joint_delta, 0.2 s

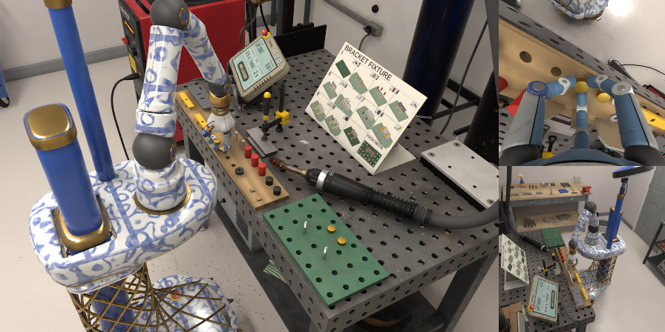R joints -50 27 -16 130 17 25 -69, 341 199 34, 0 0 -100, 2 100 0, 20, tips 0 -19 146, 15 8 146, -16 9 146. Torso joints 568. Base. Camera -161 -922 1031, 36 66 -66, 88 -47 0

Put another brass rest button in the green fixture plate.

R499499499500499501501483t500521489i476486483m526484483
